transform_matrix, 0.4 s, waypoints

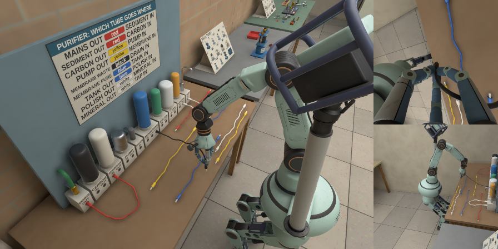R 312 132 911, -23 21 -95, 66 -68 -31, 2, tips 0 -10 147, 6 7 145, -6 6 145. Base. Camera 48 754 1766, 37 -63 -68, -86 -51 0
matrix: 0.717 0.658 -0.232 0.312 0.697 -0.685 0.213 0.132 -0.019 -0.314 -0.949 0.911; gripper: 0.002; thumb: 0.000 -0.010 0.147; index: 0.006 0.007 0.145; middle: -0.006 0.006 0.145
base: 0.000 0.000 0.000

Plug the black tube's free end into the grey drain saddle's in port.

matrix: 0.928 0.293 0.230 0.353 0.230 -0.937 0.264 0.160 0.293 -0.192 -0.937 0.938; gripper: 0.007; thumb: 0.000 0.018 0.126; index: 0.000 -0.010 0.140; middle: 0.002 -0.008 0.139
